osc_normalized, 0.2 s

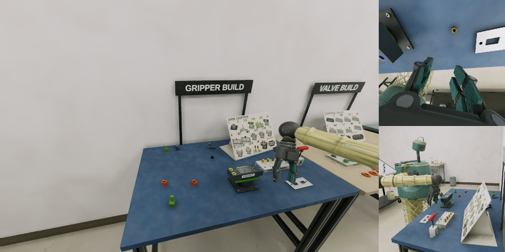R 596 -476 92, -39 14 -91, -32 -95 -1, 50. Base. Camera 143 -4 560, 92 -3 -39, -3 -100 0

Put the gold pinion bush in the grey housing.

[0.001, -0.004, -0.078, -0.006, 0.002, 0.010, 0.11, 0.000, 0.000, 0.000]
